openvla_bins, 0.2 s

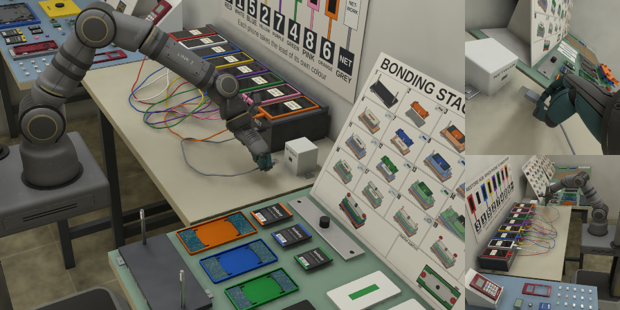R 73 33 1387, 18 76 63, 48 49 -73, 0, tips 15 33 90, 16 44 91, 6 37 53. Base. Camera 802, 2 -84 -54

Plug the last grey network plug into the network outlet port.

137 129 133 128 128 128 0 128 128 128 128 128 128 128 128 128 128 128 128
